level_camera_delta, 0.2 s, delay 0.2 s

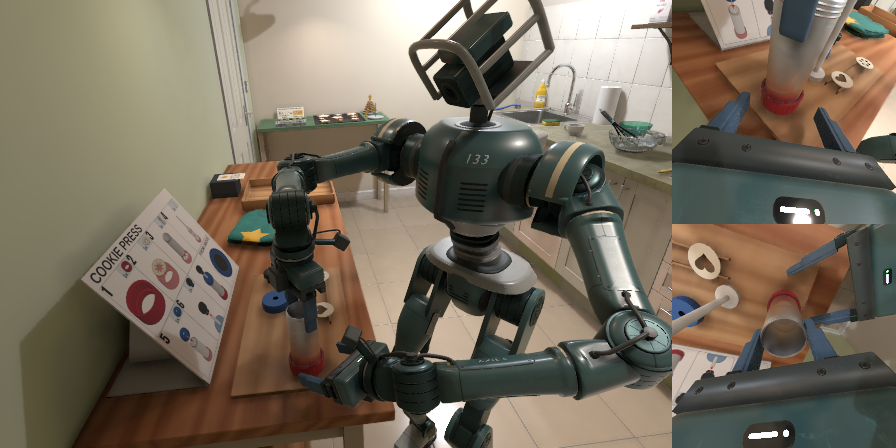R -84 442 533, 0 100 -1, 56 -1 -83, 55. L -47 530 503, -67 42 62, 68 0 73, 90. Base. Camera 582, -2 44 90, 100 5 0

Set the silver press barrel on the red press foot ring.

R501508500500499500490 B500500500
